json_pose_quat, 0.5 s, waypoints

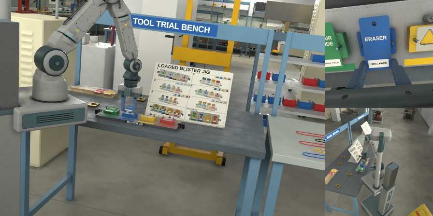R 451 -44 900, 0 1 -100, 57 -82 -1, 45. Base. Camera -677 -1470 1423, 66 70 -26, 74 -66 11
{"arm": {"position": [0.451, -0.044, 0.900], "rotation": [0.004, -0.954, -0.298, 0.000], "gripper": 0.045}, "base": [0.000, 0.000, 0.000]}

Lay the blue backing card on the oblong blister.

{"arm": {"position": [0.451, -0.044, 0.885], "rotation": [0.003, -0.955, -0.296, 0.001], "gripper": 0.037}}
